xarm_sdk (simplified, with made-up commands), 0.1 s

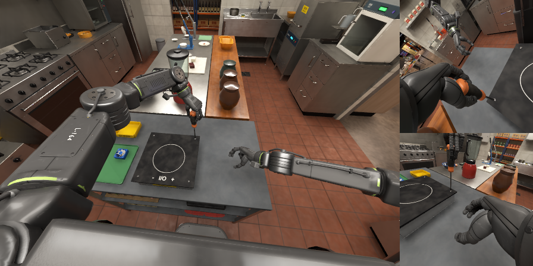R 419 -117 173, -13 51 -85, 97 25 1, 44, tips 12 11 104, 20 67 105, 5 68 105, -8 34 55, -18 33 50. L 587 82 256, 0 0 -100, 42 91 0, 26, tips 14 -18 105, 20 -57 105, 6 -57 105, -9 -36 47, -18 -35 43. Base. Head 6 52. Camera 130 6 721, 62 6 -78, 10 -99 0
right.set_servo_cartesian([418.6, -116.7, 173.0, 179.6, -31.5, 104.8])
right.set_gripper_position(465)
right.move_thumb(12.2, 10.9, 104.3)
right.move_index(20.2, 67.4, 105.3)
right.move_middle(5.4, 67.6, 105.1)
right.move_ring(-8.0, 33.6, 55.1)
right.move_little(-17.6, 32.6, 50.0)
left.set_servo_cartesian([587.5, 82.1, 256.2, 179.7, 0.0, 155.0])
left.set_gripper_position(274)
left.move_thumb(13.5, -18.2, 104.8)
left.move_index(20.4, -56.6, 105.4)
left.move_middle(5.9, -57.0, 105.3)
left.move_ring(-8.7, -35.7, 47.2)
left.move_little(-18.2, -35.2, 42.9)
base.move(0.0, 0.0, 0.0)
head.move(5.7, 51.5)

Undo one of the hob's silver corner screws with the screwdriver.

right.set_servo_cartesian([418.5, -116.6, 173.0, 179.6, -31.6, 104.8])
right.set_gripper_position(467)
right.move_thumb(12.0, 10.8, 104.2)
right.move_index(20.2, 67.6, 105.3)
right.move_middle(4.9, 67.3, 105.0)
right.move_ring(-8.0, 33.7, 54.9)
right.move_little(-17.9, 33.1, 49.5)
left.set_servo_cartesian([586.7, 82.5, 252.4, 179.7, -0.1, 162.8])
left.set_gripper_position(121)
left.move_thumb(14.1, -39.1, 98.8)
left.move_index(18.3, -45.8, 102.1)
left.move_middle(5.1, -48.3, 102.1)
left.move_ring(-8.9, -35.1, 47.0)
left.move_little(-17.9, -35.3, 42.8)
base.move(-0.1, 0.2, 0.0)
